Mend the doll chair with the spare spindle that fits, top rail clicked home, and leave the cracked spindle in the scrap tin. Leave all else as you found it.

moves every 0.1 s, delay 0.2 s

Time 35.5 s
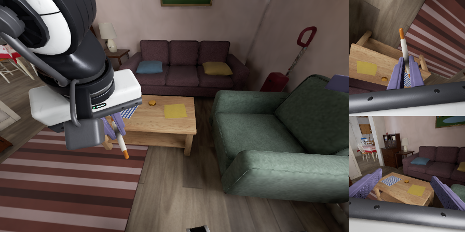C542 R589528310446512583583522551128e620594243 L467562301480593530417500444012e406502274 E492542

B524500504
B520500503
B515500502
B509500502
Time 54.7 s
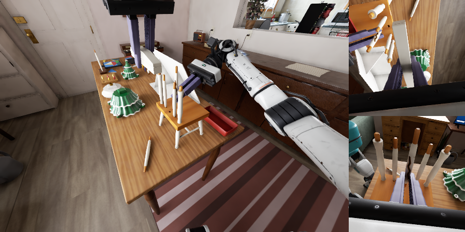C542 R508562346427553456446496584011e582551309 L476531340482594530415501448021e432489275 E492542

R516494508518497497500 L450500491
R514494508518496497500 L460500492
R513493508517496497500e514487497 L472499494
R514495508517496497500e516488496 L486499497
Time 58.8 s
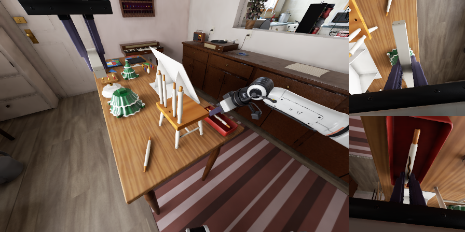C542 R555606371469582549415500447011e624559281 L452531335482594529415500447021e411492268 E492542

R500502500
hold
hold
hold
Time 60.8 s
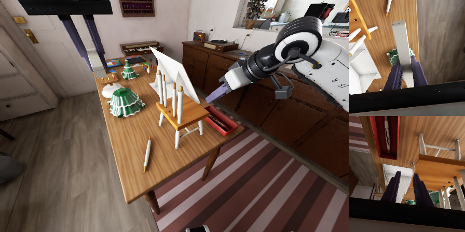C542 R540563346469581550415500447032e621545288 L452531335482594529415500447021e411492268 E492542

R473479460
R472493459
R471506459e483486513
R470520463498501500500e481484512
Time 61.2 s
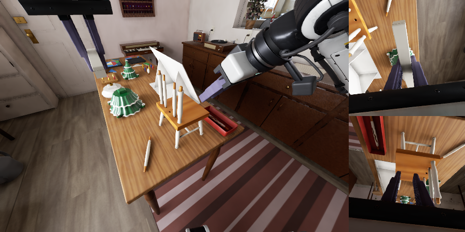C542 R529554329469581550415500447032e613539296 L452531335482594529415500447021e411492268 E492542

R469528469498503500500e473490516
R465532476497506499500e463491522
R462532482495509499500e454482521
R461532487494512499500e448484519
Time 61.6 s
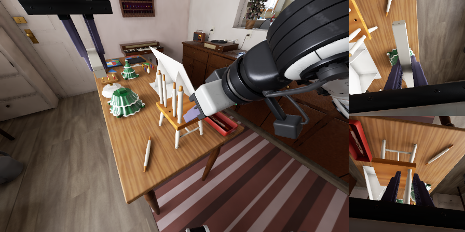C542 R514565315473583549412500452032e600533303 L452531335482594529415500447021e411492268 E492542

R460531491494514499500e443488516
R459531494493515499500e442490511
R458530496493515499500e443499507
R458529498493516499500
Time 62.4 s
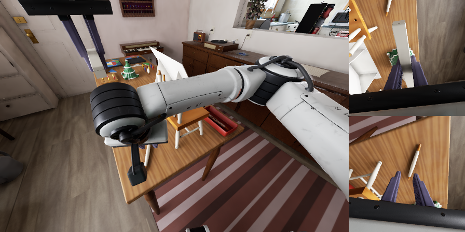C542 R480591310498592539400501494032e552531310 L452531335482594529415500447021e411492268 E492542

hold
hold
hold
R501511505
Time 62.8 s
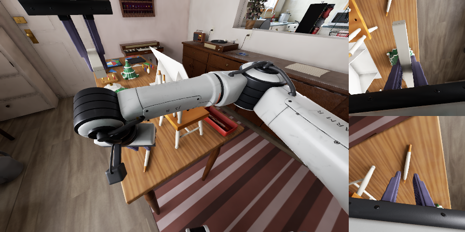C542 R477592310500593538400500498032e548532310 L452531335482594529415500447021e411492268 E492542

R501521510
R501524511
R500523509
R500521508
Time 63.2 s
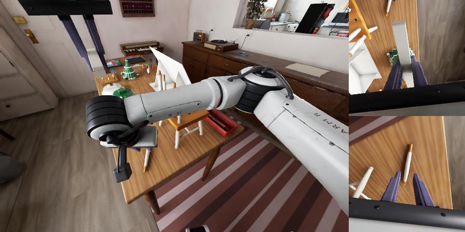C542 R478600314499593538400500498032e550535310 L452531335482594529415500447021e411492268 E492542

R500518508
R500516507
R500515506
R500509503
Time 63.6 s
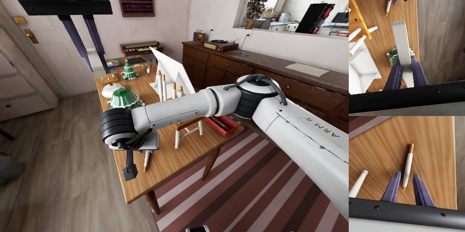C542 R478608317499593538400500498032e550540310 L452531335482594529415500447021e411492268 E492542

hold
hold
R500500501500500500468
hold
hold
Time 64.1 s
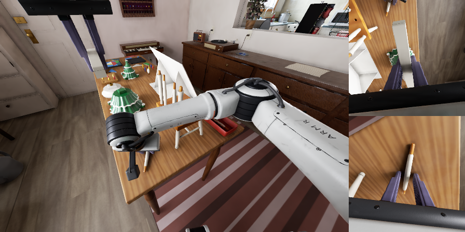C542 R478610318499593538400500498032e551541310 L452531335482594529415500447021e411492268 E492542

hold
hold
hold
hold
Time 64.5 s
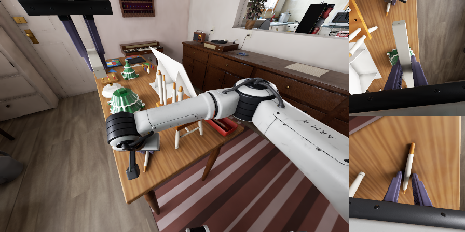C542 R478611318499593538400500498013e551541310 L452531335482594529415500447021e411492268 E492542

hold
R500486499
R501472498
R503466493497501502500
R505467486493503504500
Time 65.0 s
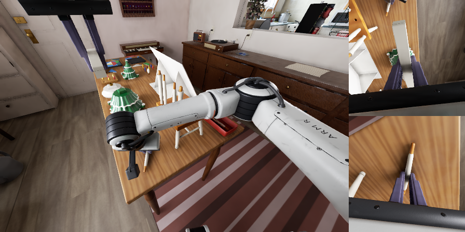C542 R478606318499593538400500498012e551538310 L452531335482594529415500447021e411492268 E492542

R508476477489506505500
R510485471487508506500
R512490469485508507500
R512490469485508508500
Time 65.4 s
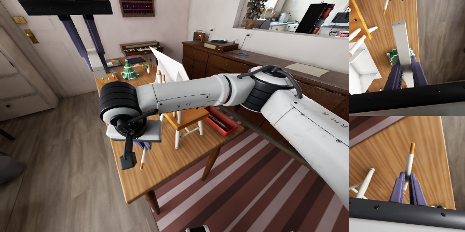C542 R480594310495596526400493505012e557535311 L452531335482594529415500447021e411492268 E492542

R514486473485508508500
R518481477485508507500
R523473484485508507500
R527467491485508508500
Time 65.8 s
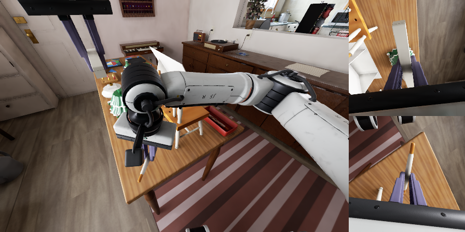C542 R486589299486599509403485518012e566537312 L452531335482594529415500447021e411492268 E492542

R529462497485507507500
R530459502486507506500
R530457507488506506500
R531457510489506505500
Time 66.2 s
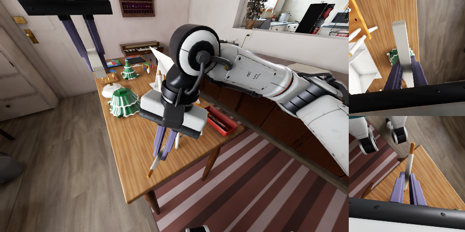C542 R498573294473595487409479535012e587538309 L452531335482594529415500447021e411492268 E492542

R530457512490505505500
R529457514491505505500e523488489
R529459518490506505500e520485489
R527461522488506505500e515487491
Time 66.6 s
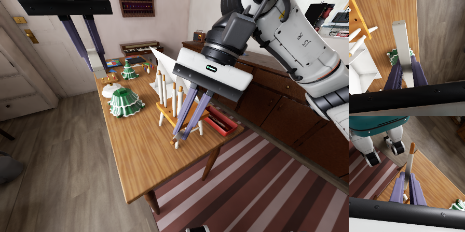C542 R512554299463589475414477546012e600534304 L452531335482594529415500447021e411492268 E492542

R522467527487507506500e510488493
R516474530486508507500e505491496
R510482533486508508500e501498499
R504491534486508508500
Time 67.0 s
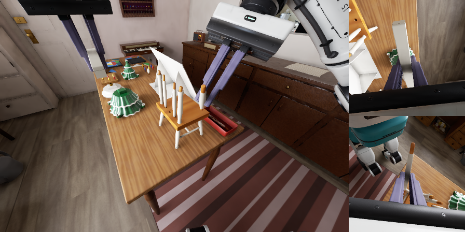C542 R523537309452580463422480559012e604529301 L452531335482594529415500447021e411492268 E492542

R497500535486508507500
R492506537486508508500
R488512538486509508500
R485517539486509507500
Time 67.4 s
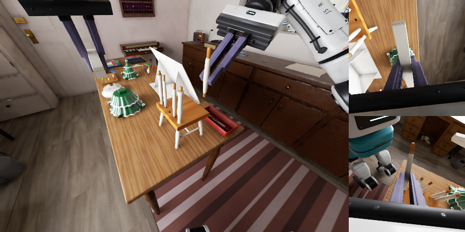C542 R524534324438563453432486572012e600532304 L452531335482594529415500447021e411492268 E492542

R481521539487509507500
R479524537488508507500
R483521530490506506500
R487516521493505504500
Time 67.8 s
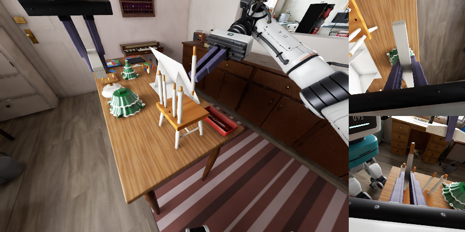C542 R517542341426545450443495582012e588538309 L452531335482594529415500447021e411492268 E492542

R492509511497503501500
hold
hold
hold
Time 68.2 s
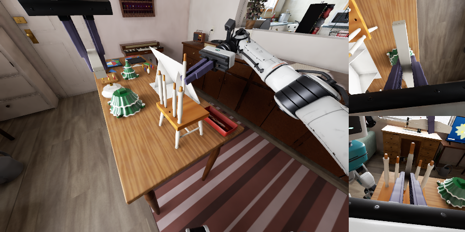C542 R513547349421536451447500585012e581539310 L452531335482594529415500447021e411492268 E492542

R492507495
R483514490
R480515487
R480513487
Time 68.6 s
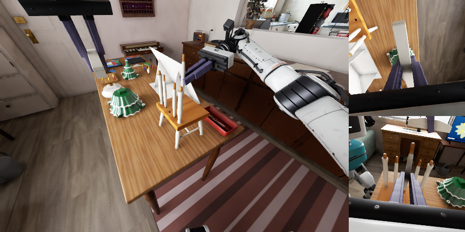C542 R510549348421537451447500585012e583542310 L452531335482594529415500447021e411492268 E492542

R482511489
R485510491
R492510495
R498511498
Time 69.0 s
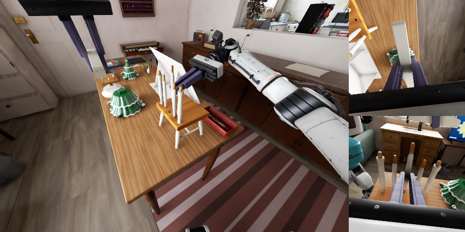C542 R502555342421537451447500585012e585548309 L452531335482594529415500447021e411492268 E492542

R500511500
R500512500
R500512500
R501512501
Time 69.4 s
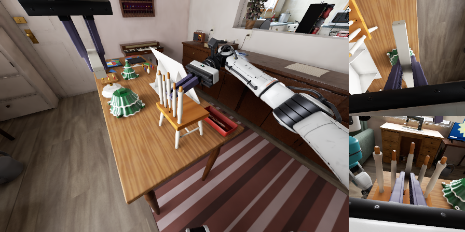C542 R500560341421536451447500585012e586551308 L452531335482594529415500447021e411492268 E492542

R501506501
hold
hold
R500500500500500500510
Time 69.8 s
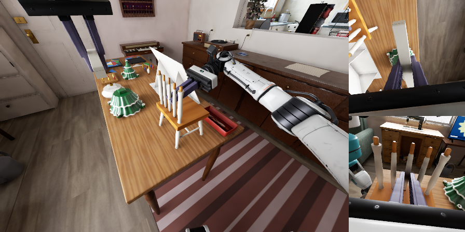C542 R500563342421536451447500585012e586552308 L452531335482594529415500447021e411492268 E492542

R500500500500500500508
hold
hold
hold
hold
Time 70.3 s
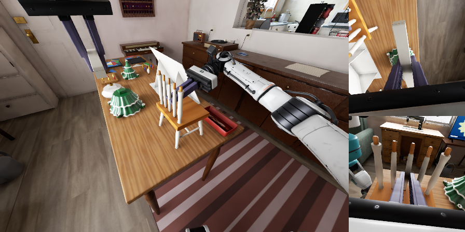C542 R500563342421536451447500585022e586552308 L452531335482594529415500447021e411492268 E492542

R502499501
R511495506
R520491511
R528487512
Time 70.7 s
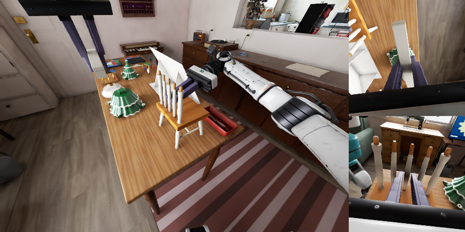C542 R501563342421536451447500585020e586552308 L452531335482594529415500447021e411492268 E492542

R533485506500500500540 L502500501
R531486487 L512501502
R526488467e549506480 L524502504
R524490457 L536503506
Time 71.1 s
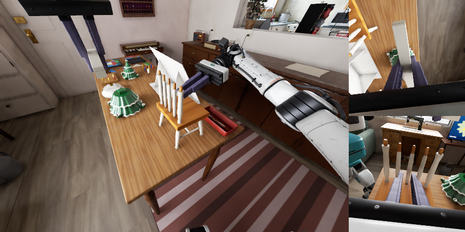C542 R514557345421536451448500585020e592549307 L453531336482594529415500447021e413492269 E492542

R523490456 L545504508e537495513
R518492465 L549505509
R513494475 L550504509
R506497486 L550505510
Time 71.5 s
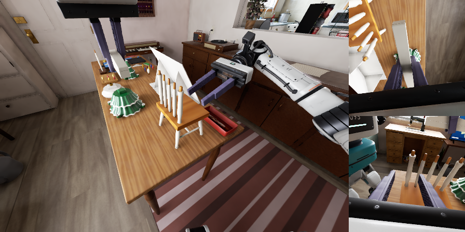C542 R524552327421537452448500585060e612551296 L469533339482594529415500447021e428490274 E492542

L549505509
R500500500 L542507508
L533511506
L520514504
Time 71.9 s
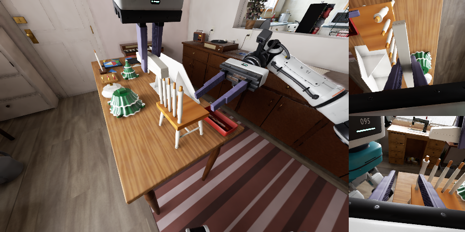C542 R527551323421536451448500585060e615551293 L491535343482594529415500447021e448492279 E492542

L510514502
L504509501
hold
L500500500
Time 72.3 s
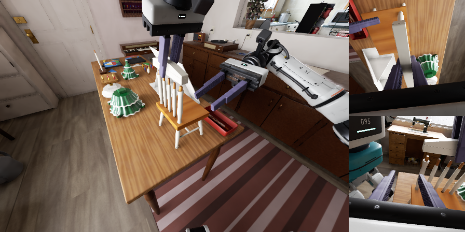C542 R527551323421536451447500585060e614551293 L499541344482594529415500447021e453495280 E492542

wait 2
L500501500
L499503499
L499505499
L500506500
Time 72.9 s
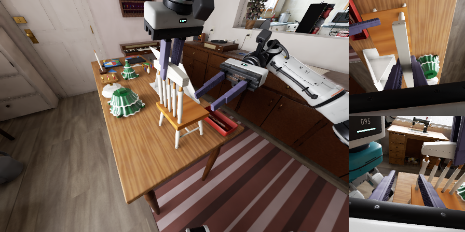C542 R527551323421536451447500585060e614551294 L499541344482594529415500447021e452495281 E492542

L500506500
L500505500
L500505500
L500506500
